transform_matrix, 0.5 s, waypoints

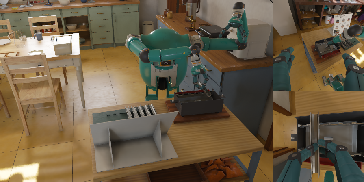R 454 225 173, 23 26 -94, 25 -95 -20, 0, tips 0 -8 145, 12 7 146, -12 7 147. L 270 420 430, 72 -26 -65, -24 -96 12, 126, tips 0 75 145, 12 -74 147, -12 -74 147. Base. Camera 1813 -82 940, -86 -7 -51, -6 100 -3
right matrix: 0.939 0.255 0.230 0.454 0.193 -0.946 0.261 0.225 0.284 -0.200 -0.938 0.173; gripper: 0.000; thumb: 0.000 -0.008 0.145; index: 0.012 0.007 0.146; middle: -0.012 0.007 0.147
left matrix: 0.655 -0.238 0.717 0.270 -0.066 -0.963 -0.260 0.420 0.752 0.123 -0.647 0.430; gripper: 0.126; thumb: 0.000 0.075 0.145; index: 0.012 -0.074 0.147; middle: -0.012 -0.074 0.147
base: 0.000 0.000 0.000

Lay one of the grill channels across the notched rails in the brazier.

right matrix: 0.938 0.257 0.232 0.439 0.193 -0.944 0.267 0.285 0.288 -0.206 -0.935 0.159; thumb: 0.000 0.012 0.134; index: 0.012 -0.007 0.139; middle: -0.012 -0.009 0.139
left matrix: 0.655 -0.239 0.717 0.270 -0.065 -0.963 -0.261 0.420 0.753 0.124 -0.646 0.430
